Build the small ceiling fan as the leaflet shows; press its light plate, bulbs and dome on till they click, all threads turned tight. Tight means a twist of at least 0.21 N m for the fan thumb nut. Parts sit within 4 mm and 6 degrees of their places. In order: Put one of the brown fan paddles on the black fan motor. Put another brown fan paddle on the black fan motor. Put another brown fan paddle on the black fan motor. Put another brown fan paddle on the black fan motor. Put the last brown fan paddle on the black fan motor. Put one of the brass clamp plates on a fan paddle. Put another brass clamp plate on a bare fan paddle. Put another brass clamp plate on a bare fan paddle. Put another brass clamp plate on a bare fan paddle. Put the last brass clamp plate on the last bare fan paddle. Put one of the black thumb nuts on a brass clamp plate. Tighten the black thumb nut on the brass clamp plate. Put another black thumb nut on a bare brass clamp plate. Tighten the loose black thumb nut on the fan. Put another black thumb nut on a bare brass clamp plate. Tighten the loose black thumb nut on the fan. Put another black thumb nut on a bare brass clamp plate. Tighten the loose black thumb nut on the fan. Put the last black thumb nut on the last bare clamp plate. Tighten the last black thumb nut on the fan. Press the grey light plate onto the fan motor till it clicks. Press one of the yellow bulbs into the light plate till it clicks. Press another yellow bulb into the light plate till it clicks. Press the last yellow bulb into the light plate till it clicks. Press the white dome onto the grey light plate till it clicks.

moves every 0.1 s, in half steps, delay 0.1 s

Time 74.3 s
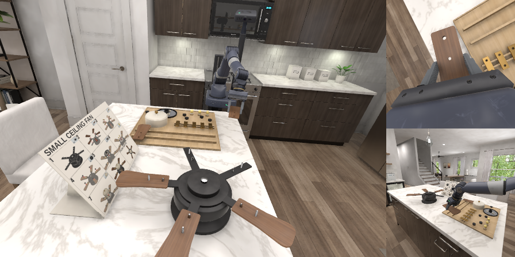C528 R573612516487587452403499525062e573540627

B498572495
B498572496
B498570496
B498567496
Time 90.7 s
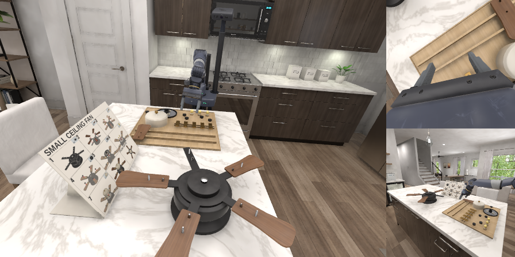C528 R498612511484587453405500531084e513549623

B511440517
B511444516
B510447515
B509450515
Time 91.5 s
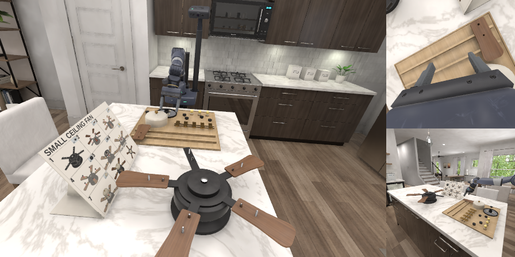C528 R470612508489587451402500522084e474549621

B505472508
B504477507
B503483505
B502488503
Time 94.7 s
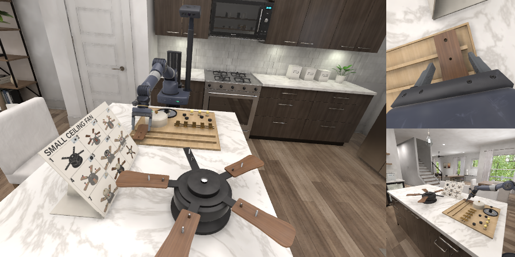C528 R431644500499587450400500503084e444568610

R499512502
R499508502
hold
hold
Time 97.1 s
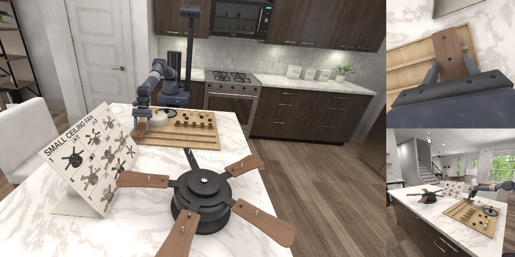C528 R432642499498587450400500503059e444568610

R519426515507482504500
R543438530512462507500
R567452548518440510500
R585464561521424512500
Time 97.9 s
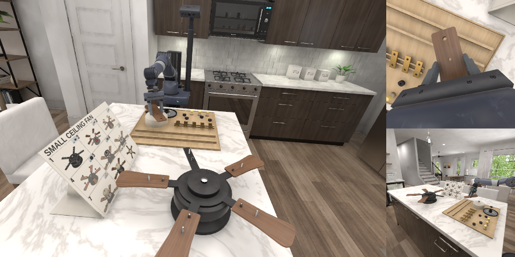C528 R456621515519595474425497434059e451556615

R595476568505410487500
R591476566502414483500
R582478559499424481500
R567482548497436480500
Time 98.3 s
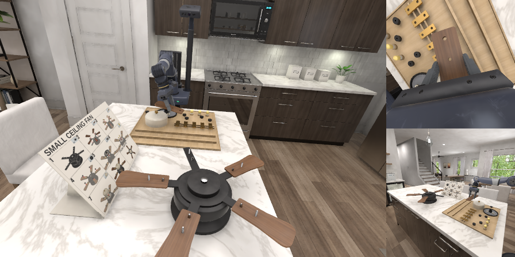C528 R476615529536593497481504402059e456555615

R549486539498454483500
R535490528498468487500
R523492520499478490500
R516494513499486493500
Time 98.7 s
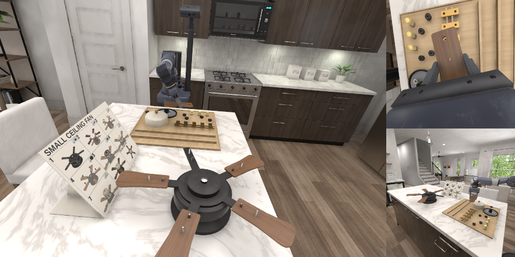C528 R488613537546588510519502402059e459555615

R509496509500492496500
R505496507499494497500
hold
hold
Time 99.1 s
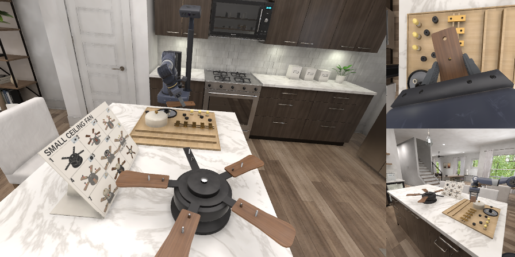C528 R491612538548587514527501404059e460556615

R499498502
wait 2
B499503499
B498508496
B496513493
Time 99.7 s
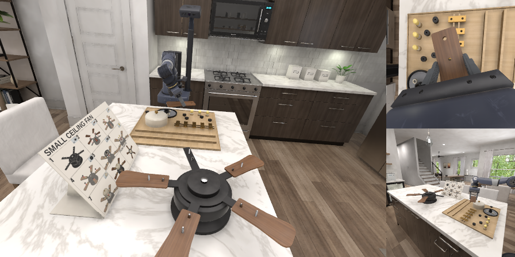C528 R491612538548587514527501404059e460556615

B494519491
B492525488
B491530485
B490534483
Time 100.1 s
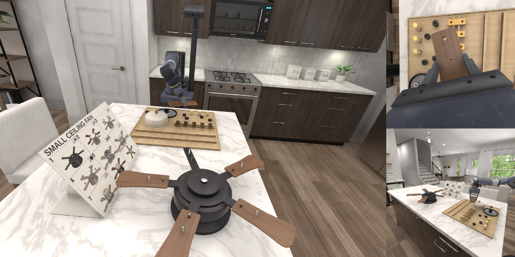C528 R495612540548587512524501403059e465555617

B489538481
B487544478
B486549476
B485552475
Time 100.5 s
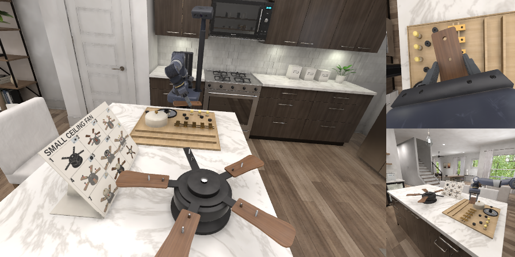C528 R503612542549587509517501402059e477556621

B484556473
B483559471
B482562469
B482565468
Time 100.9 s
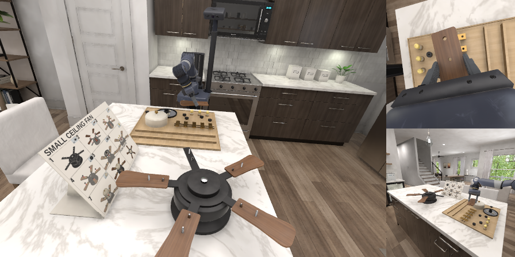C528 R514612544550587505509501400059e494556624

B481568467
B481569466
B481569466
B481570465
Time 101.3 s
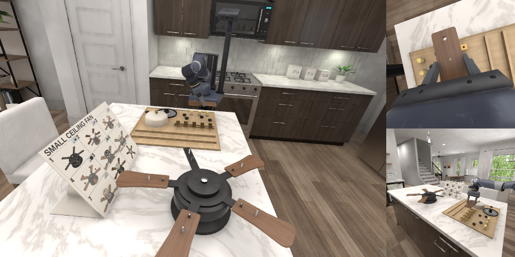C528 R527612545550587500499501400059e515556627

B480572465
B480571466
B480570466
B480570465
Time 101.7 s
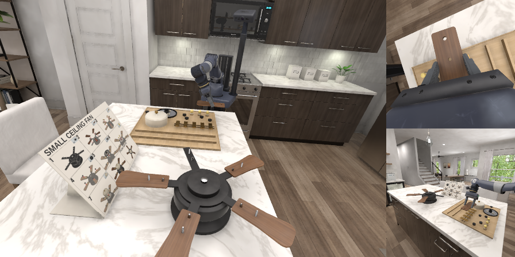C528 R541612545550587495489500401059e538556628

B481568466
B482567467
B482565468
B482562470
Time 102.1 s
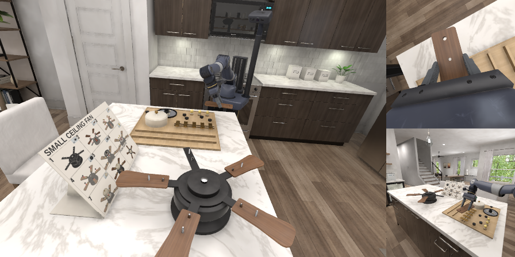C528 R554612543549587490478501402059e559556626

B483558471
B484556472
B485552474
B487548477
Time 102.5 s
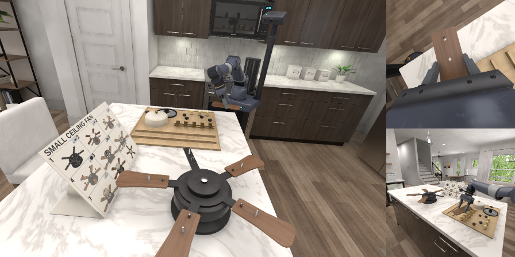C528 R565612541548587485470501405059e578556623

B488544479
B489539481
B489534483
B491529485
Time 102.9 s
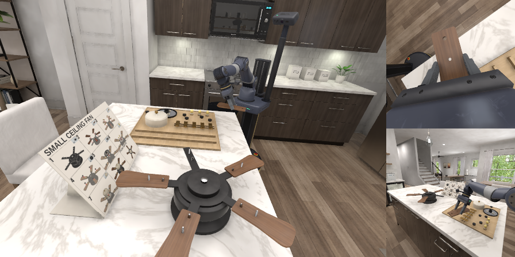C528 R573612538547587483464501407059e592556619

B493524488
B494519491
B496513493
B498507496
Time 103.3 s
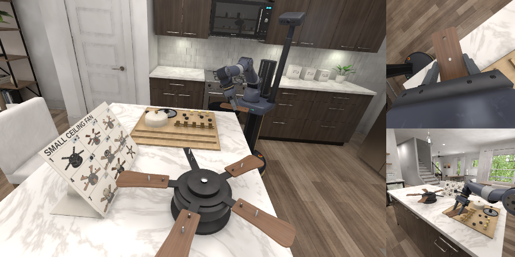C528 R577612537546587481461501408059e599556617

B499503498
B501504498
B503507496
B505512494
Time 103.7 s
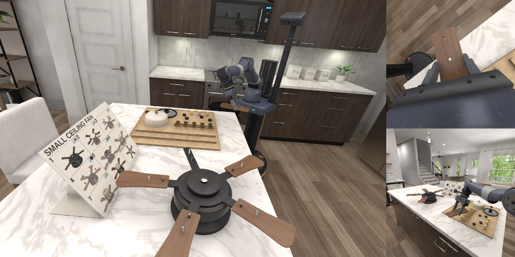C528 R577612537546587480460500408059e601556616

B506517491
B508522488
B510526486
B512530483
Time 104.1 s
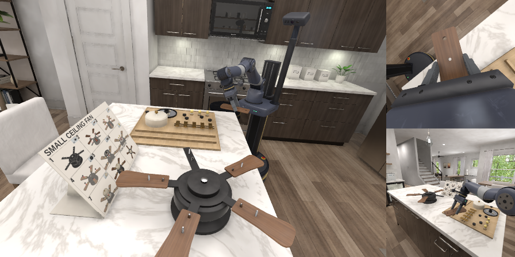C528 R576612531545587479457500410059e602556611

B513534481
B515537479
B516541477
B518546475
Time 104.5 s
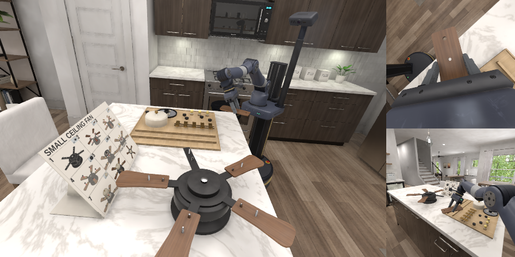C528 R574612522544587476452500412059e605556600

B520550473
B521552471
B522555469
B523557468
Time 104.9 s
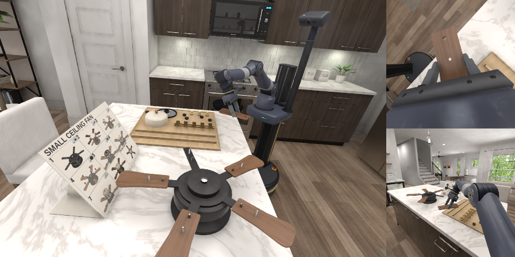C528 R570612508542587473445501417059e607556584

B525560466
B526562465
B527565464
B526565464
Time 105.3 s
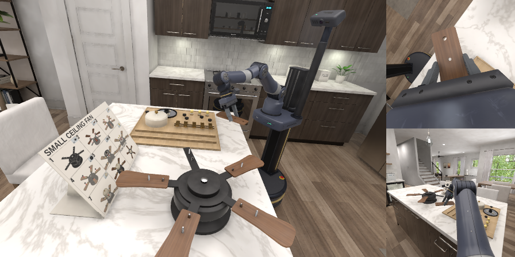C528 R563612492539587469436501423059e608556564

B527567462
B528568461
B528568462
B529569461
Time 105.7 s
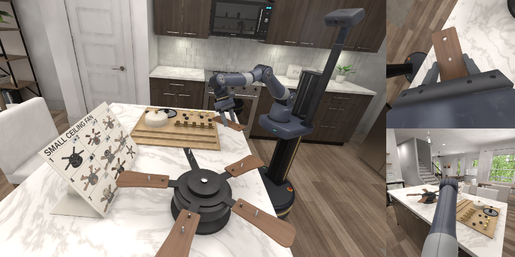C528 R554612475535587464428501431059e607556542

B529569461
B528569462
B528568462
B528567462
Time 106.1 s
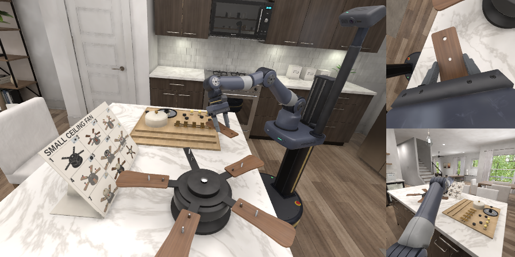C528 R543612459531587461420501440059e603556519

B527566463
B527566464
B526564464
B525561465
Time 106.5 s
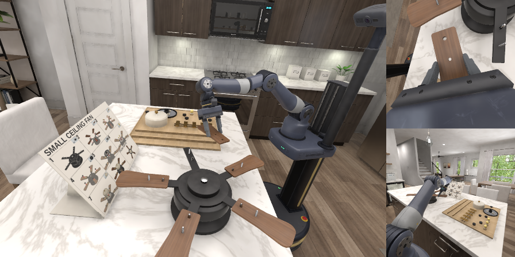C528 R531612445526587457414500449059e597556498

B524558467
B523556469
B521554470
B520551471
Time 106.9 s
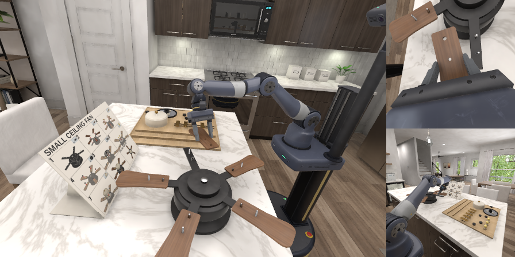C528 R518612434522587455409501458059e590556480

B519548474
B518544476
B516540478
B514535480
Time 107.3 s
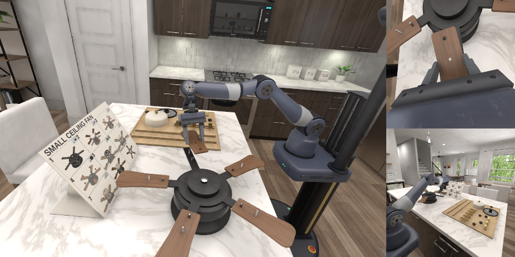C528 R508612426518587454406501465059e583556465

B512532482
B511528484
B509524487
B507519490
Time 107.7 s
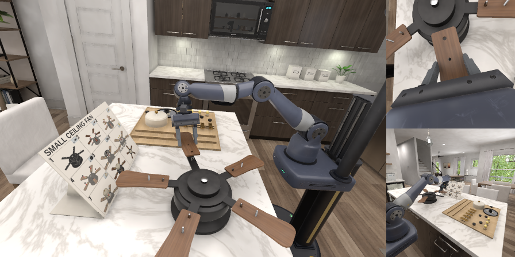C528 R501612421515587453405501470059e577556456

B505514492
B504509494
B502505497
hold
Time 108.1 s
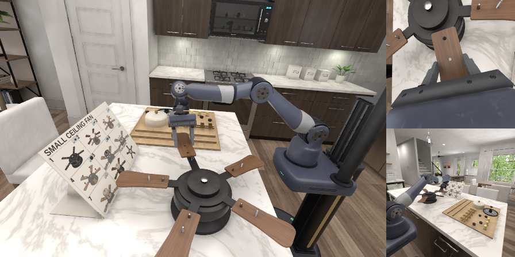C528 R498612419514587452404501472059e574555452

hold
hold
hold
R523502492
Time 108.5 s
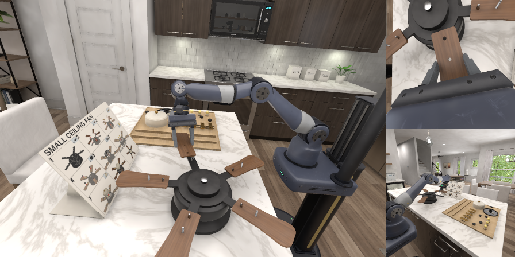C528 R498612419514587452404501472059e574556452

R542506482
R547508480
R538512485500498500500
R520508493
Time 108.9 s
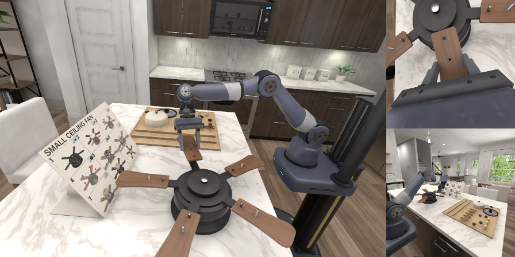C528 R505614416514587452404500472059e579548450

R507502499
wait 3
R502498501
hold
hold
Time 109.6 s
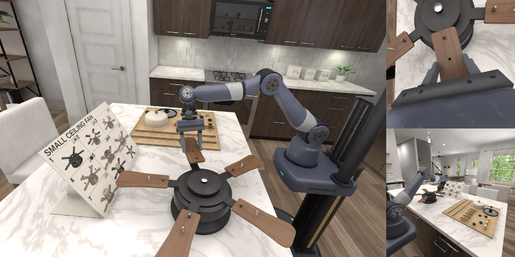C528 R506615415515587452404501471059e581546450

R499500515
R493502530
R490504538499500502500
R490504538
R492502535501502503500
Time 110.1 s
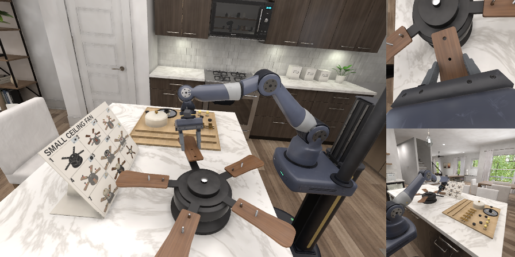C528 R505616420515587452404500471059e580547452

R494504531
R496504523
R498504517
R500508509
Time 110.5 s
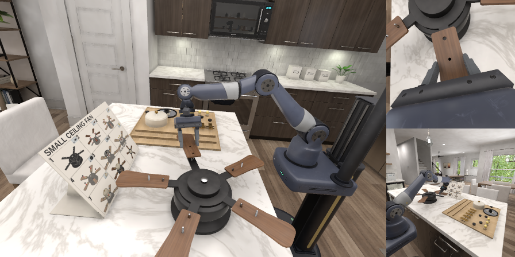C528 R503617426513587452404499472059e579548455

R503510504
R502510501
R502506501
R502504501
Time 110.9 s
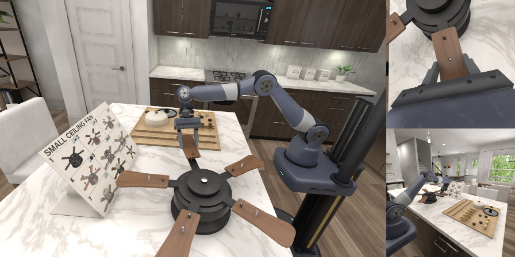C528 R503619427513587452404499472059e578549456

hold
hold
R502498501
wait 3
R502510501
R502520501
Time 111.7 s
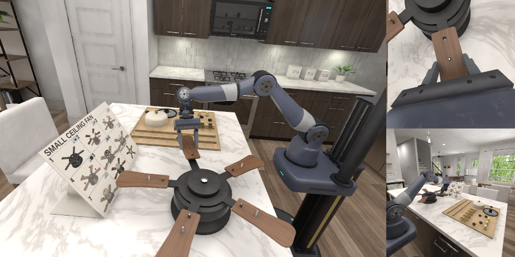C528 R503620427513587452404499472059e578549456

R502522501
R502516501
R502510501
R502506501
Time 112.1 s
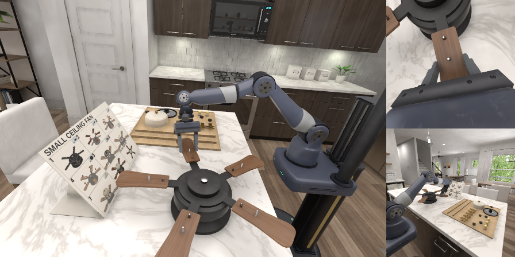C528 R503624427514587452404499472059e577550456

hold
hold
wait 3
R502498501500500500517
hold
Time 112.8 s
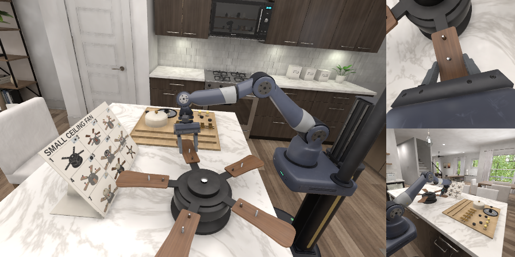C528 R503625427513587452404499472059e577551456

hold
hold
hold
hold
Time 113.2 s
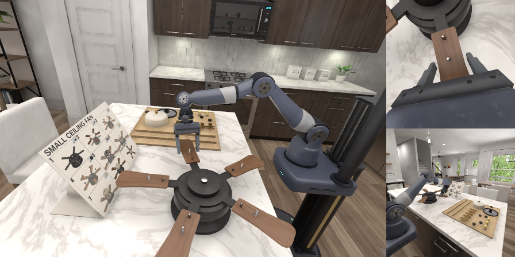C528 R503625427514587453404499472076e577551456

R502480501
R502444501
R504428518502502501470
R505438549506504501500
R505466583511506501500
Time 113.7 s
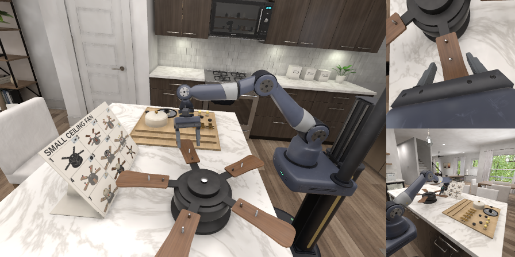C528 R503616429513587453404499472072e579548456

R507490611516508500500
R508510626516508500500
R509520628518508501500
R509526628518510501500
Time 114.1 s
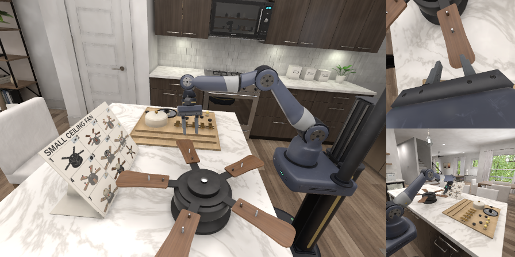C528 R504613451511592461403502478046e582545464

R507530627517510502500
R508534626517510502500
R508538626519510503500
R507540625519508503500
